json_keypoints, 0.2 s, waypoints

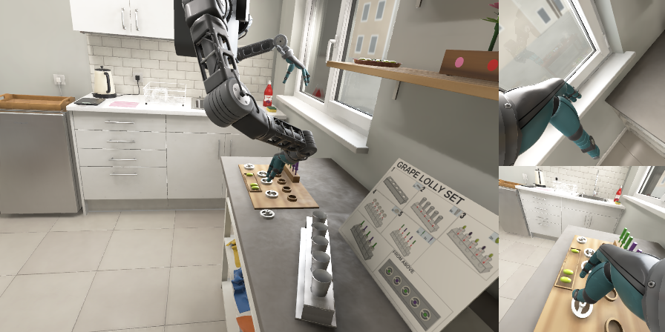R 275 -112 83, -39 -8 -92, -20 98 0, 16, tips 15 25 125, 15 68 125, 7 44 74, -10 40 66. L 323 499 383, 0 0 -100, -100 0 0, 96, tips 15 12 123, 21 -106 124, 4 -106 125, -13 -107 122. Base. Camera 334 -1195 553, -12 92 -37, 98 16 8
{"right": {"points": [321.9, -102.5, 193.0, 278.3, -130.2, 83.2, 271.2, -94.7, 83.1], "thumb": [15.3, 24.9, 124.6], "index": [15.2, 68.3, 125.2], "middle": [6.7, 43.9, 73.6], "ring": [-10.0, 40.2, 65.7]}, "left": {"points": [323.2, 498.8, 503.3, 265.1, 498.9, 383.3, 381.1, 498.8, 383.3], "thumb": [15.0, 12.0, 123.1], "index": [21.1, -105.7, 124.2], "middle": [4.0, -106.2, 125.3], "ring": [-12.5, -106.9, 121.5]}, "base": [0.0, 0.0, 0.000]}

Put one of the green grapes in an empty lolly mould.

{"right": {"points": [313.7, -55.0, 178.2, 260.0, -90.4, 75.2, 249.7, -55.0, 75.0], "thumb": [15.5, 24.3, 124.4], "index": [15.1, 67.9, 125.2], "middle": [6.6, 43.9, 73.7], "ring": [-9.9, 40.2, 65.8]}, "left": {"points": [323.1, 498.7, 503.6, 265.2, 498.7, 383.6, 381.2, 498.5, 383.7]}, "base": [-0.1, 0.3, 0.000]}
